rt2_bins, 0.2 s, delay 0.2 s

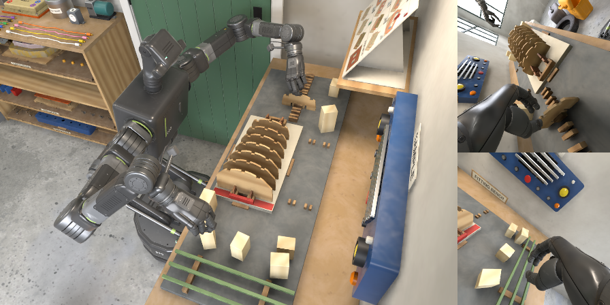R 455 -440 241, 3 0 -100, 100 0 3, 16, tips 15 32 124, 24 62 125, 7 62 125, -10 40 66, -21 39 60. L 531 304 112, 42 0 -91, 0 100 0, 18, tips 15 -30 125, 24 -63 125, 6 -64 125, -10 -40 66, -21 -39 59. Base. Camera 755 -819 1071, -30 58 -76, 92 37 -8

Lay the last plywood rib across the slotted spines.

0 128 128 128 128 128 128 215 128 128 128 128 128 128 128 128 128 128 128 128 128 128 128 128 129 121 126 128 128 231 127 129 129 128 129 128 128 130 128 127 128 128 128 128 129 128 128 128
